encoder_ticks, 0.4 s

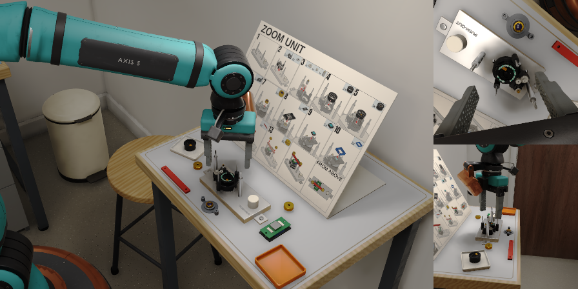R joints 34 -3 111 0 72 -74, 515 -309 87, 0 0 -100, -64 76 0, 74. Camera -96 -921 814, 54 57 -62, 72 -69 -1
2437,2011,3311,2047,2870,1203,74

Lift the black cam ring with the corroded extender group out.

2437,2012,3314,2047,2866,1192,74
